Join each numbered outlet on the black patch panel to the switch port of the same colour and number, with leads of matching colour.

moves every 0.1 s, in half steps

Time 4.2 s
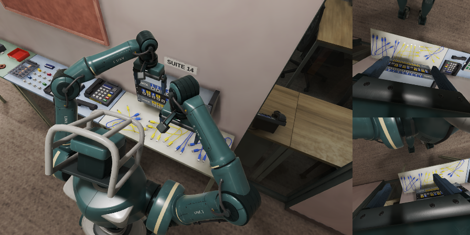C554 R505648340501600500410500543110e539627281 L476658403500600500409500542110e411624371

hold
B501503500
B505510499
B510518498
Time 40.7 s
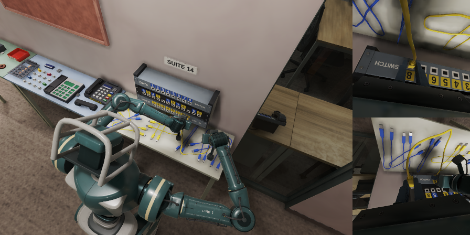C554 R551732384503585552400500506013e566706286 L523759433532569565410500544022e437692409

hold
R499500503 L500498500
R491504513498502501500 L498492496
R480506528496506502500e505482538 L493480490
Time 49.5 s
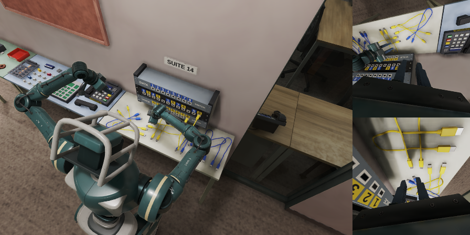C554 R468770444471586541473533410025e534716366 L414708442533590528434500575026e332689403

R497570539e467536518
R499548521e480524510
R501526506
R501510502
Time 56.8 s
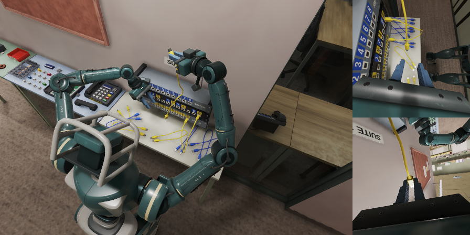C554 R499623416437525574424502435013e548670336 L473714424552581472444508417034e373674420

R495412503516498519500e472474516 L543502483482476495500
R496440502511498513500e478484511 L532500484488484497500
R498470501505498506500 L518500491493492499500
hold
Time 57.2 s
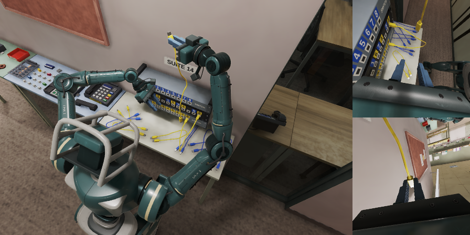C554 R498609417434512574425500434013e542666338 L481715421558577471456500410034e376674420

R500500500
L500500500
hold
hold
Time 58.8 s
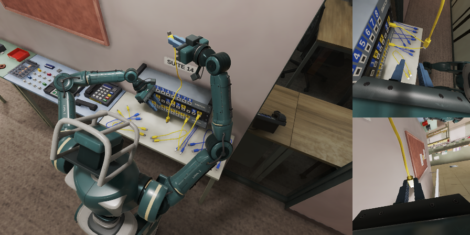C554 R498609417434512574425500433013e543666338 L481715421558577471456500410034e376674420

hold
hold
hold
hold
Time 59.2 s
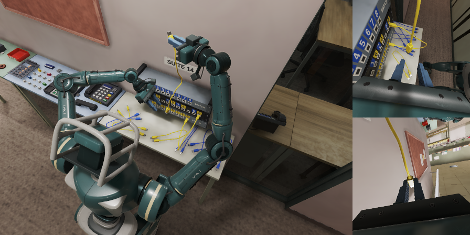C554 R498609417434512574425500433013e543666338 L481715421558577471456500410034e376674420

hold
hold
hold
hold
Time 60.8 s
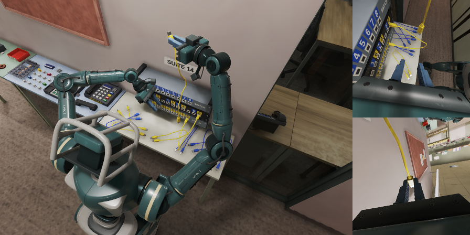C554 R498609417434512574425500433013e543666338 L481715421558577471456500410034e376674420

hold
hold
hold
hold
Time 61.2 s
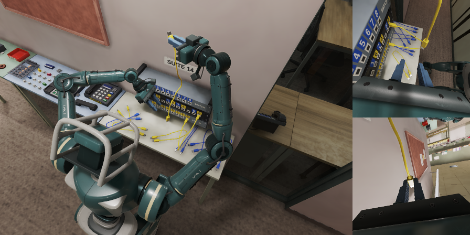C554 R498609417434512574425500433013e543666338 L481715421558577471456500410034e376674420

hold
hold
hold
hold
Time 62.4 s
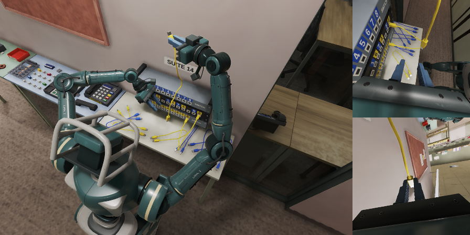C554 R498609417434512574425500433013e543666338 L481715421558577471456500410034e376674420

hold
hold
hold
hold
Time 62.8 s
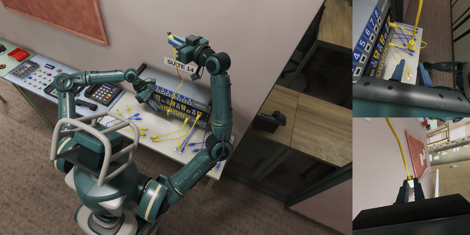C554 R498609417434512574425500433013e543666338 L481715421558577471456500410034e376674420

hold
hold
hold
hold
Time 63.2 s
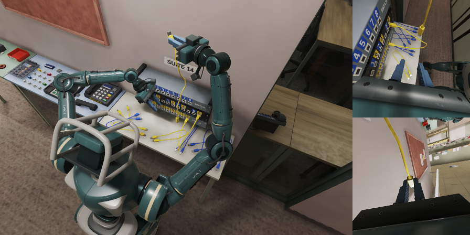C554 R498609417434512574425500433013e543666338 L481715421558577471456500410034e376674420

hold
hold
hold
hold
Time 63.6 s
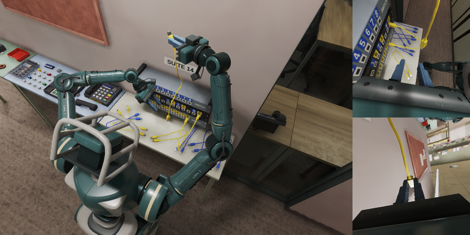C554 R498609417434512574425500433013e543666338 L481715421558577471456500410034e376674420

hold
hold
hold
hold
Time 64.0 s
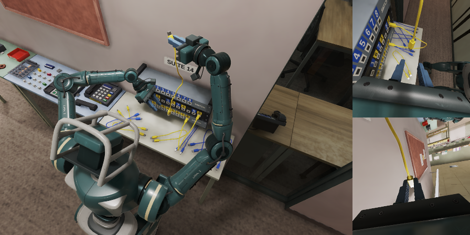C554 R498609417434512574425500433013e543666338 L481715421558577471456500410034e376674420

hold
hold
hold
hold
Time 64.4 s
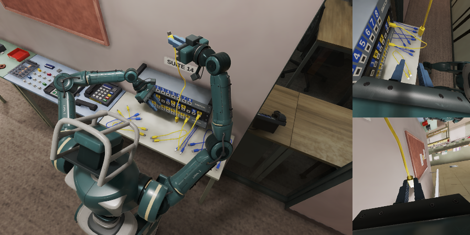C554 R498609417434512574425500433013e543666338 L481715421558577471456500410034e376674420

hold
hold
hold
hold
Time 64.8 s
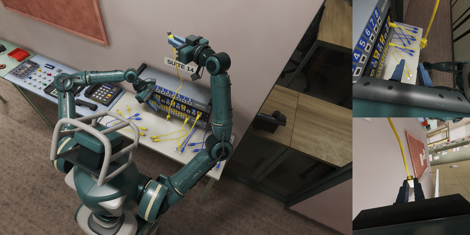C554 R498609417434512574425500433013e543666338 L481715421558577471456500410034e376674420

hold
hold
hold
hold
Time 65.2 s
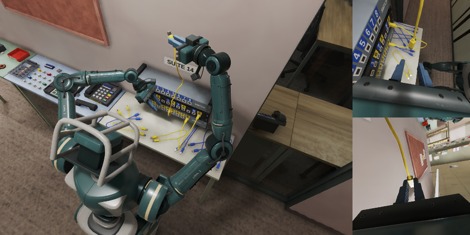C554 R498609417434512574425500433013e543666338 L481715421558577471456500410034e376674420

hold
hold
hold
hold
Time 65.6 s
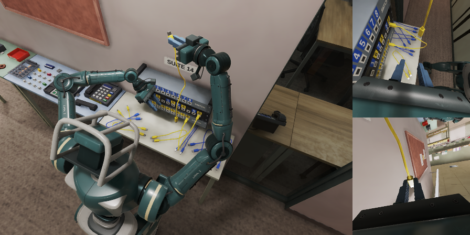C554 R498609417434512574425500433013e543666338 L481715421558577471456500410034e376674420

hold
hold
hold
hold
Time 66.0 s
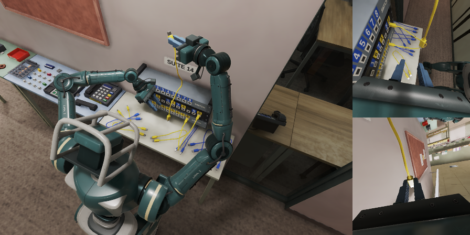C554 R498609417434512574425500433013e543666338 L481715421558577471456500410034e376674420

hold
hold
hold
hold
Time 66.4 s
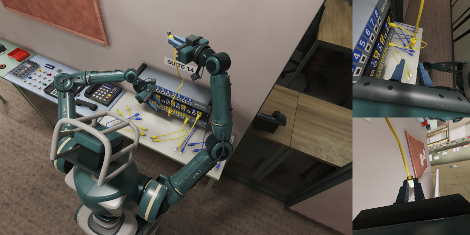C554 R498609417434512574425500433013e543666338 L481715421558577471456500410034e376674420

hold
hold
hold
hold
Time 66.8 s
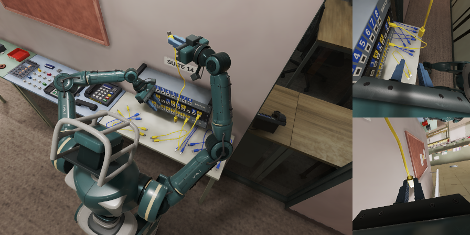C554 R498609417434512574425500433013e543666338 L481715421558577471456500410034e376674420

hold
hold
hold
hold
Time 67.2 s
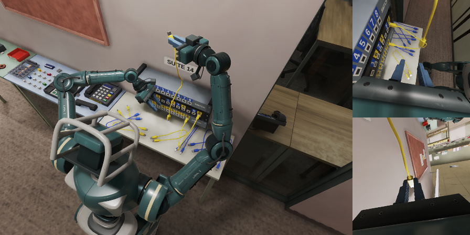C554 R498609417434512574425500433013e543666338 L481715421558577471456500410034e376674420

hold
hold
hold
hold
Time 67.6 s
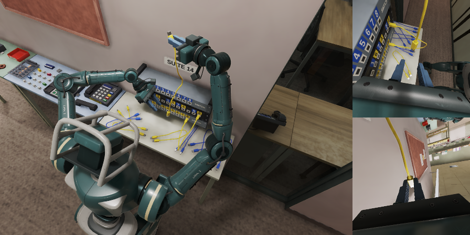C554 R498609417434512574425500433013e543666338 L481715421558577471456500410034e376674420

hold
hold
hold
hold
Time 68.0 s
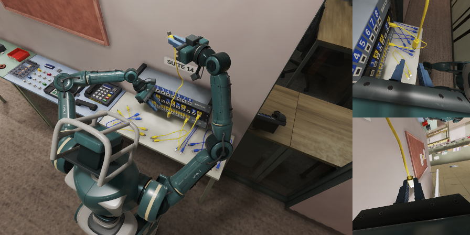C554 R498609417434512574425500433013e543666338 L481715421558577471456500410034e376674420

hold
hold
hold
hold
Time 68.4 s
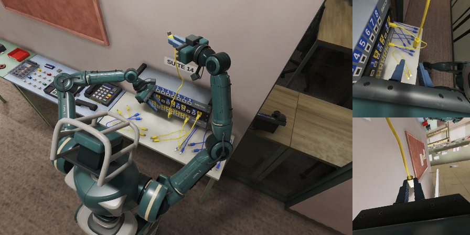C554 R498609417434512574425500433013e543666338 L481715421558577471456500410034e376674420

hold
hold
hold
hold
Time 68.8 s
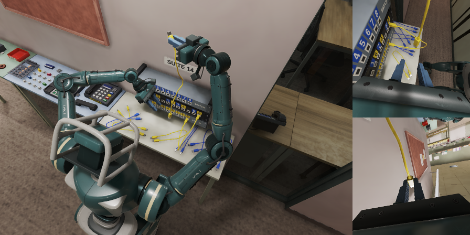C554 R498609417434512574425500433013e543666338 L481715421558577471456500410034e376674420

hold
hold
hold
hold
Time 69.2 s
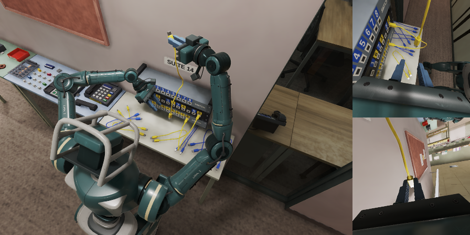C554 R498609417434512574425500433013e543666338 L481715421558577471456500410034e376674420

hold
hold
hold
hold
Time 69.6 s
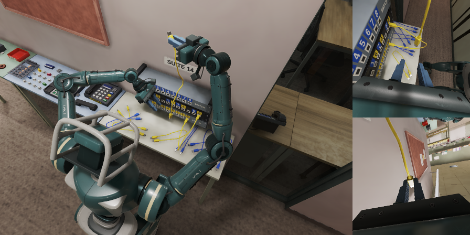C554 R498609417434512574425500433013e543666338 L481715421558577471456500410034e376674420

hold
R498500501501496502500 L512504497500504500500
R498500501501490502500 L523508493498508501500e528516513
R498500501500482500500 L529510490496518502500e542534522
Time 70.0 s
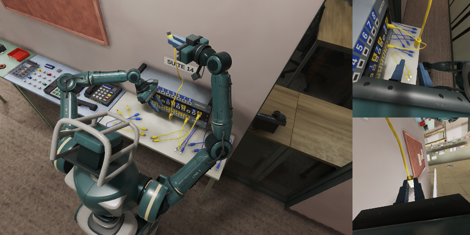C554 R497609416430511571429500430013e542667339 L484716420556577468452499412034e379675421

R496500500500476500500 L531510490494526501500e552542524
R494500501500474500500 L531510487492528502500e559544520
R494502501500474500500 L530508483492526502500e559540516
R495500498500480500500 L527504482496520502500e546530509
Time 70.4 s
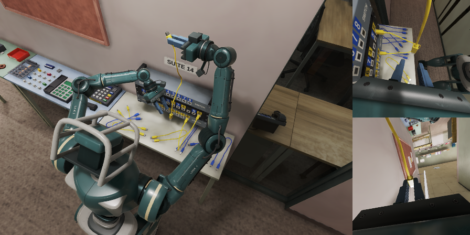C554 R496609417418512556443500418013e537666345 L490718417547575454436494424034e391684426

R495500498500486500500 L521502483498512501500e533518504
L512500488
R500500500500498500500 L505500496
R500500500 L502500499500500500500
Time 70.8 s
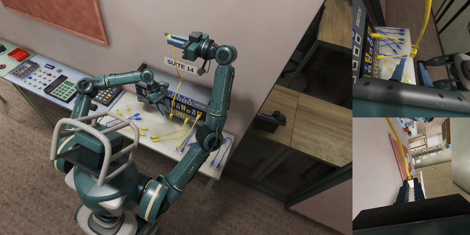C554 R496609416416512553447500415013e534665347 L493718415545575452433493426034e395687426

hold
hold
hold
L507500492
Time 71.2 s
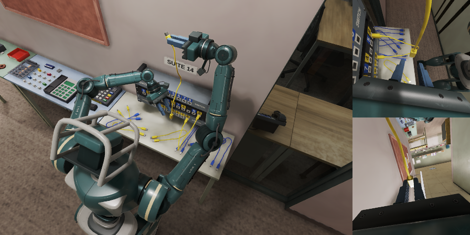C554 R496609416416512553447500415013e534665347 L493718415545575452433493426034e395687426

L517500485497500499500
L523502480
L524502477
L520502481499500498500
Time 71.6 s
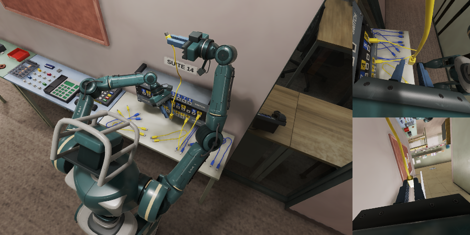C554 R496609416416512553447500415013e534665347 L498718411545574451433493426034e399687426

L514502487
L506502495
hold
hold
L500500500500500500466
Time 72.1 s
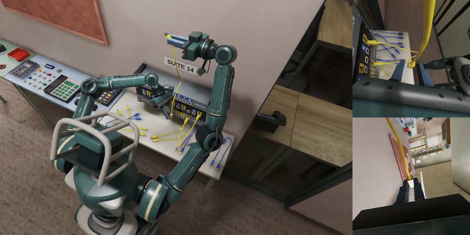C554 R496609416416512553447500415013e534665347 L499719409546574451433493426034e400687425

hold
hold
hold
hold
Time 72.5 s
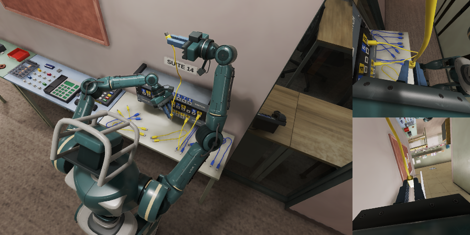C554 R496609416416512553447500415013e534665347 L499719410546574451433493426014e400687425

hold
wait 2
R502520499 L491508509504504500500
R503544496499502498500 L482518518512508501500
R505574497495510494500 L475528526520512504500
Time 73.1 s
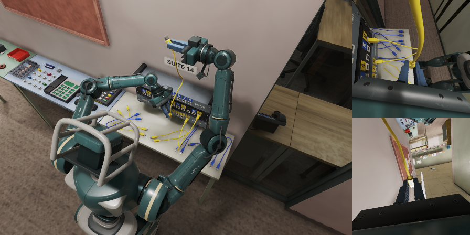C554 R496615416417513554446500416013e539669346 L496721412543577453430496429014e399687426

R504600494491518486500e572560461 L472530529527516505500
R503612492488522484500e568552447 L473528527531520505500
R502612490485524483500 L476526523531520505500
R501608493484526481500 L477524522531520505500
